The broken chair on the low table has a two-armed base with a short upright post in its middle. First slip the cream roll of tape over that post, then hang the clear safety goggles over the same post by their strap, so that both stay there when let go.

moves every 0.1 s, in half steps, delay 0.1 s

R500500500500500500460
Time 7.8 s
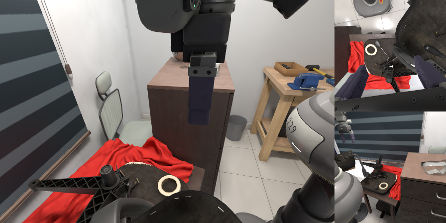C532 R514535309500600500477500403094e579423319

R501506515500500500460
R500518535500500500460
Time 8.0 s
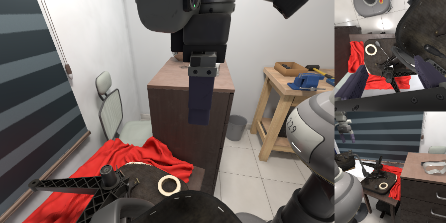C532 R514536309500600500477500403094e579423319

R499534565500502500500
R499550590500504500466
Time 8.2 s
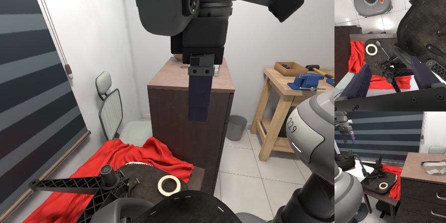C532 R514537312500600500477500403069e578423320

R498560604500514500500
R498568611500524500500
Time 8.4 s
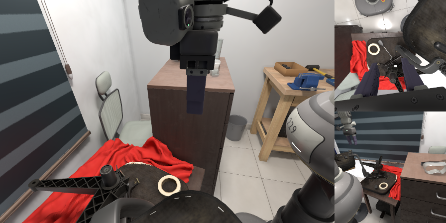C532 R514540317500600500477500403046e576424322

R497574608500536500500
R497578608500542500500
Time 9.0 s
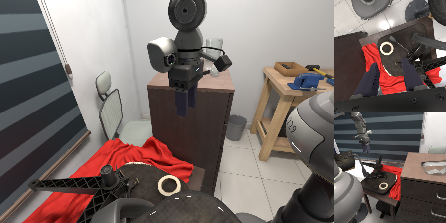C532 R512559344501600500449500414045e562434332

R491606574501546502500
R490614566500546500500
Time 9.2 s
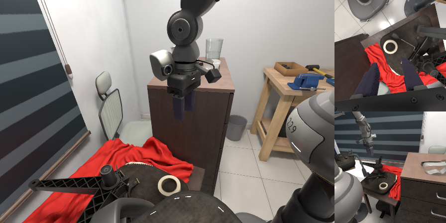C532 R511567351500600500438500422045e556439336

R487618554500548500500
R489622547501548502500
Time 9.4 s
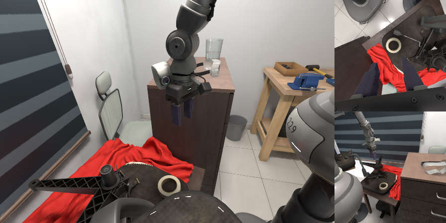C532 R510579358501600500426500433045e551446339

R489624538501546502500
R491626531501546502500
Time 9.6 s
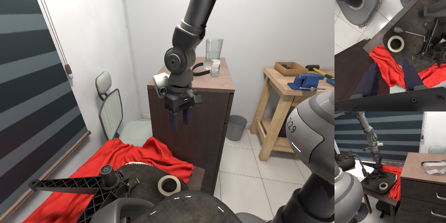C532 R509589362501600500417500444045e545454343

R492628525501546502500
R493630521501546502500
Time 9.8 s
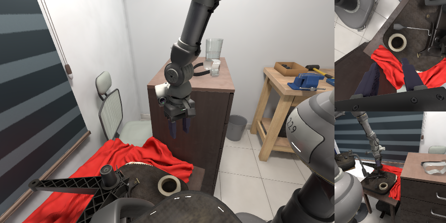C532 R509600365501600500410500456045e541463345

R494630517501546502500
R495632513501546502500
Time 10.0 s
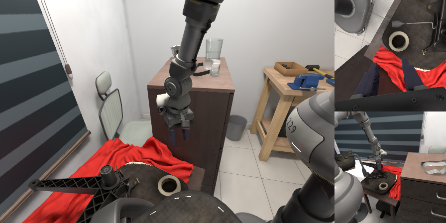C532 R508611367500600500405500468045e537472348

R496630509500540500500
R497628505500530502500
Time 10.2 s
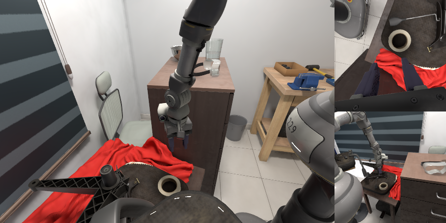C532 R508619368500600500403500477045e534482349

R497614503500518502500
R500596502
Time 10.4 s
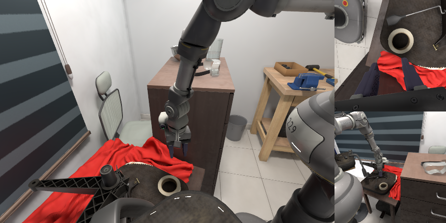C532 R508632369501600500401501489045e533493350

R498566500
R499536498
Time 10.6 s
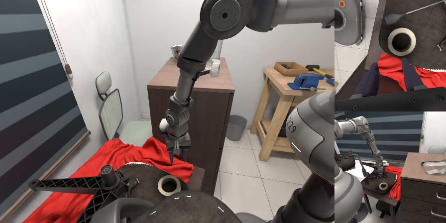C532 R508640369501600499400501491045e532501351

hold
hold
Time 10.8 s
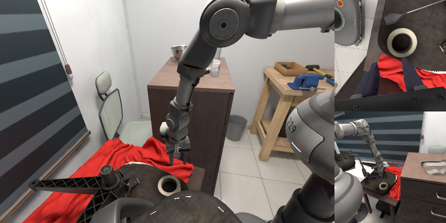C532 R507643369500600500400500491045e532505351

R500500498
hold
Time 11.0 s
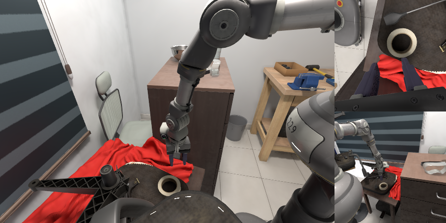C532 R507643369500600500400500491045e532506351

R500502498
R500508500e499510496
R500522500e499522496
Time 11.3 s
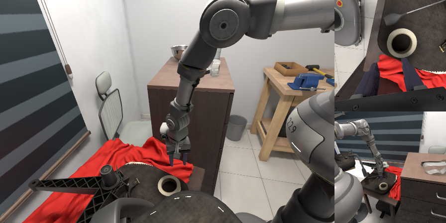C532 R507644369500600500400500491045e532506351

R500538500e499540498
R500556500e500556500
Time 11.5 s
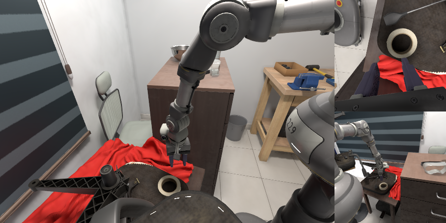C532 R507646369500600500400500491045e532507351

R500566500e500568500
R500566500e500566500
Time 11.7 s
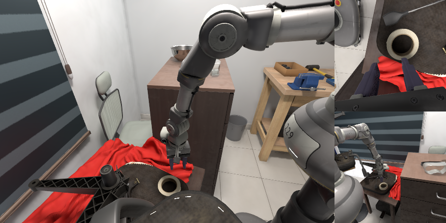C532 R507649369500600500400500491045e532511351

R500562500e500562500
R500558500e500558500
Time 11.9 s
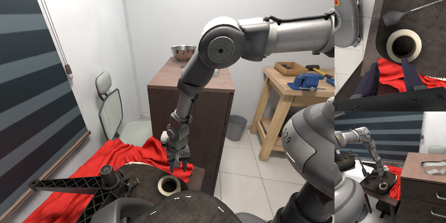C532 R507656369500600500400500491045e532517351

R500558500e500558500
R500560500e500560500
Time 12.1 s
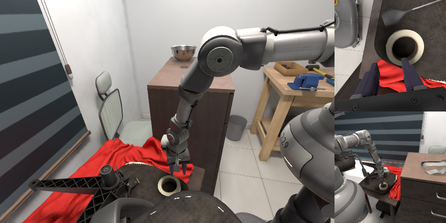C532 R507661369500600500400500491045e532522351

R500558500e500558500
R500558500e500558500
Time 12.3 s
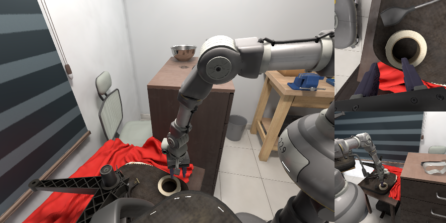C532 R507666369500600500400500491045e532527351

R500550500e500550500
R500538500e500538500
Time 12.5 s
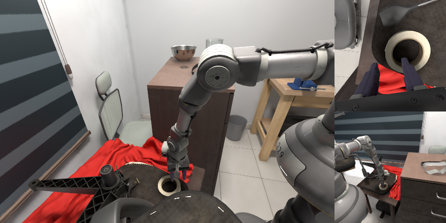C532 R507670369500600500400500491045e532532351

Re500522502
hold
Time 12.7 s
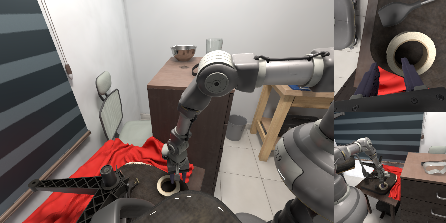C532 R507674369500600500400500491045e532536351

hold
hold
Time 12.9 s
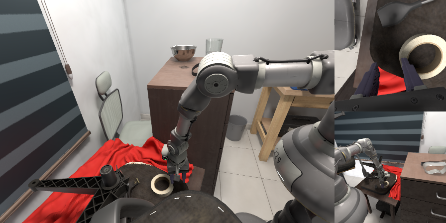C532 R507675369500600500400500491045e532537351

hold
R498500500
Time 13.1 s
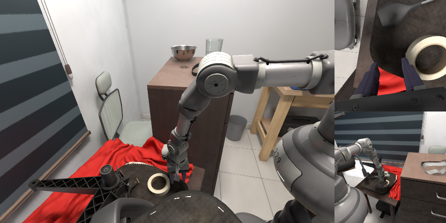C532 R507675369500600500400500491045e532537351

R480500506
R460502511
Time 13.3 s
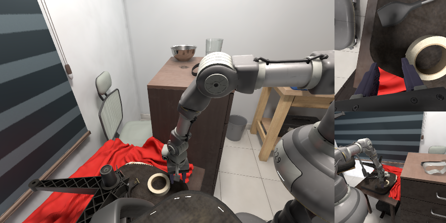C532 R507675369500600500400500491045e532537351

R442506517
R438514518502500500500
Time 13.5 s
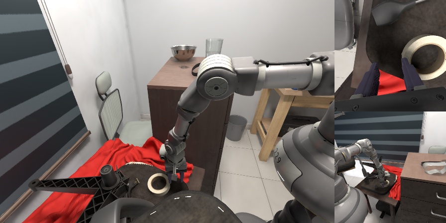C532 R505675369500600500400500491045e532538350

R452526513
R470534507502500500500
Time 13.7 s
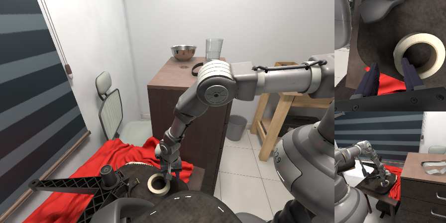C532 R500676371500600500400500491045e532542348

R487538503
R496536501
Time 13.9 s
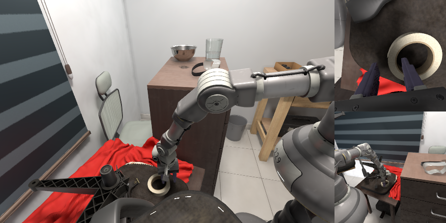C532 R496679372501600500400501491045e532547347

R500534500
R502530500
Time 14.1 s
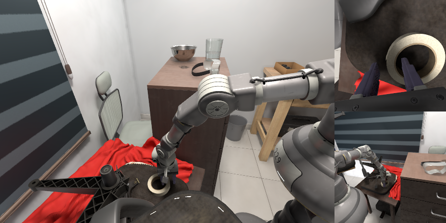C532 R496682372501600500400501491045e533551347

hold
R502510500
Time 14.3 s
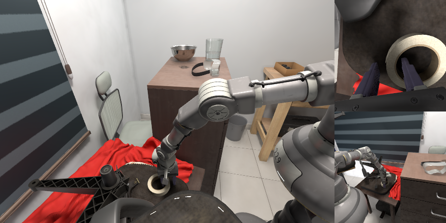C532 R496685372500600500400500491045e533554347

hold
hold
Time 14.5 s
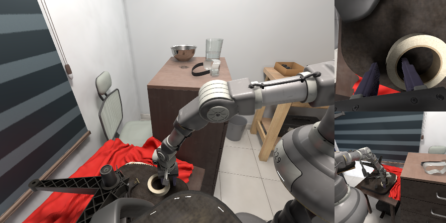C532 R496685372500600500400500491045e534555347

hold
R500500500500500500460
R500500500500500500460
R500500500500500500460
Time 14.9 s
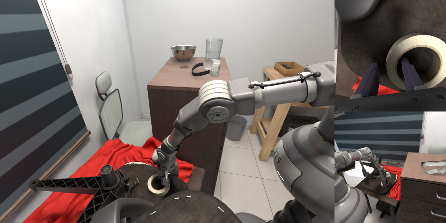C532 R496685372500600500400500491045e534555347

R500498500500500500463
hold
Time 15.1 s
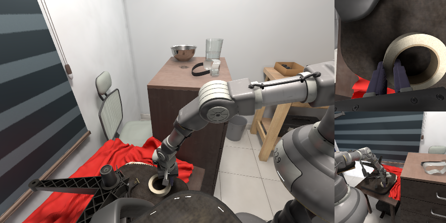C532 R496685372500600500400500491018e534555347

hold
R500486500
R500462500
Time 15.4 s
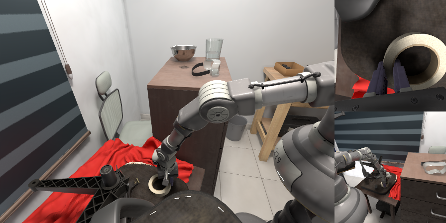C532 R496685372500600500400500491017e534555347

R500430500
R500400500
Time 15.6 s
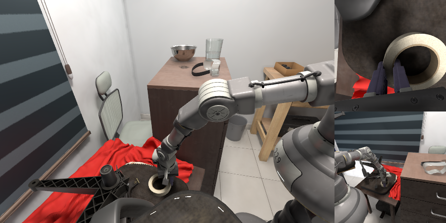C532 R496684372500600500400500491017e533553347

R500380500500502500500
R500368498
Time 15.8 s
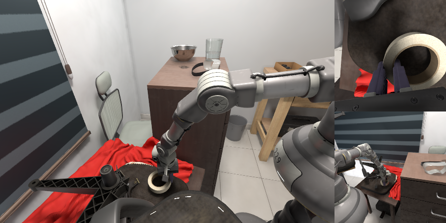C532 R496677372500600501400500491017e532545347

R499364498499504498500
R497364495
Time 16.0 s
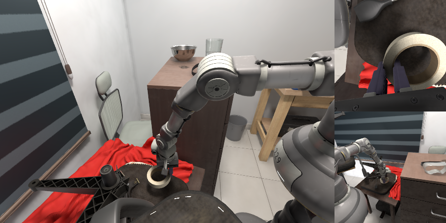C532 R496666372499600501400499492017e531534347

R491364494499504498500
R488366491
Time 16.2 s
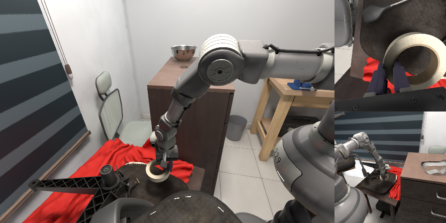C532 R495655372500600500400500493017e532524346

R482366488500504500500
R476368482500504500500
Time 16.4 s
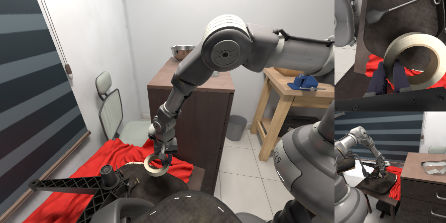C532 R494644371500600500400500494017e533515344

R465372475500504500500
R452378468499504498500
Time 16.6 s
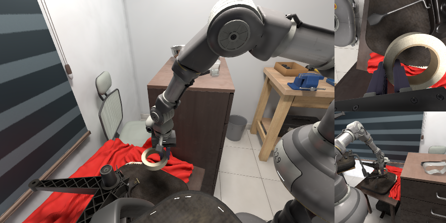C532 R493633370499600500400499495017e535506341

R436392458500504498500
R418412447500504500500
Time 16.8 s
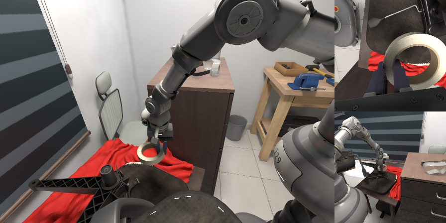C532 R491625368499600500400499496017e536500337

R406440436500504500500
R396466430500504500500
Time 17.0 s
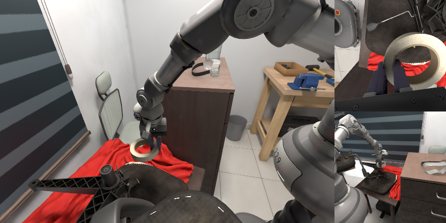C532 R483615364500600500400500498017e537498333

R392488427
R392500429500502502500
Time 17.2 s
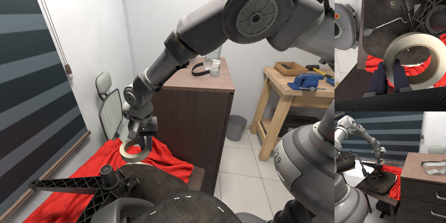C532 R475611358500600500400500499017e536501329

R402504435500502502500
R418504447
